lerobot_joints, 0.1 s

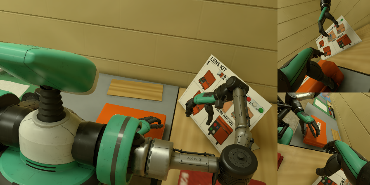R joints 78 91 -61 95 124 -81 -65, 435 -415 191, 0 -1 -100, 36 93 -1, 70, tips 14 4 124, 21 89 125, 4 89 125, -13 90 121, -28 91 108. L joints 75 1 -105 108 -18 -76 93, 386 -244 88, 54 -38 -75, -62 43 -66, 96, tips 16 13 123, 21 -103 125, 4 -107 126, -13 -107 122, -28 -105 102. Torso joints 206. Base. Camera -454 -348 950, 78 16 -60, 24 -97 5
{"right_j1.pos": 77.7, "right_j2.pos": 90.6, "right_j3.pos": -60.7, "right_j4.pos": 95.2, "right_j5.pos": 123.8, "right_j6.pos": -80.9, "right_j7.pos": -64.6, "right_grip.pos": 73, "right_thumb_x.pos": 14.5, "right_thumb_y.pos": 4.1, "right_thumb_z.pos": 124.1, "right_index_x.pos": 21.2, "right_index_y.pos": 88.9, "right_index_z.pos": 125.1, "right_middle_x.pos": 4.1, "right_middle_y.pos": 89.0, "right_middle_z.pos": 125.2, "right_ring_x.pos": -12.6, "right_ring_y.pos": 89.5, "right_ring_z.pos": 121.5, "right_little_x.pos": -27.8, "right_little_y.pos": 91.3, "right_little_z.pos": 108.5, "left_j1.pos": 74.8, "left_j2.pos": 1.5, "left_j3.pos": -104.6, "left_j4.pos": 108.4, "left_j5.pos": -18.0, "left_j6.pos": -75.6, "left_j7.pos": 93.0, "left_grip.pos": 100, "left_thumb_x.pos": 15.5, "left_thumb_y.pos": 12.9, "left_thumb_z.pos": 122.8, "left_index_x.pos": 21.1, "left_index_y.pos": -102.8, "left_index_z.pos": 125.2, "left_middle_x.pos": 4.1, "left_middle_y.pos": -106.5, "left_middle_z.pos": 125.6, "left_ring_x.pos": -12.8, "left_ring_y.pos": -107.2, "left_ring_z.pos": 121.8, "left_little_x.pos": -27.8, "left_little_y.pos": -104.6, "left_little_z.pos": 102.0, "t1.pos": 206.2, "forward.pos": 0.0, "left.pos": 0.0, "turn_left.pos": 0.0}

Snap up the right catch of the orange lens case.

{"right_j1.pos": 77.7, "right_j2.pos": 90.7, "right_j3.pos": -60.7, "right_j4.pos": 95.3, "right_j5.pos": 123.9, "right_j6.pos": -80.9, "right_j7.pos": -64.5, "right_grip.pos": 73, "right_thumb_x.pos": 14.6, "right_thumb_y.pos": 3.8, "right_thumb_z.pos": 124.1, "right_index_x.pos": 21.2, "right_index_y.pos": 89.1, "right_index_z.pos": 125.1, "right_middle_x.pos": 4.1, "right_middle_y.pos": 89.2, "right_middle_z.pos": 125.2, "right_ring_x.pos": -12.6, "right_ring_y.pos": 89.7, "right_ring_z.pos": 121.5, "right_little_x.pos": -27.1, "right_little_y.pos": 91.0, "right_little_z.pos": 108.5, "left_j1.pos": 75.0, "left_j2.pos": 1.6, "left_j3.pos": -104.4, "left_j4.pos": 108.1, "left_j5.pos": -18.1, "left_j6.pos": -75.0, "left_j7.pos": 93.0, "left_grip.pos": 100, "left_thumb_x.pos": 14.5, "left_thumb_y.pos": 11.9, "left_thumb_z.pos": 122.8, "left_index_x.pos": 21.2, "left_index_y.pos": -106.1, "left_index_z.pos": 123.8, "left_middle_x.pos": 4.1, "left_middle_y.pos": -106.5, "left_middle_z.pos": 125.6, "left_ring_x.pos": -12.7, "left_ring_y.pos": -107.2, "left_ring_z.pos": 121.1, "left_little_x.pos": -27.7, "left_little_y.pos": -103.9, "left_little_z.pos": 102.5, "t1.pos": 206.1, "forward.pos": 0.1, "left.pos": 0.0, "turn_left.pos": 0.0}
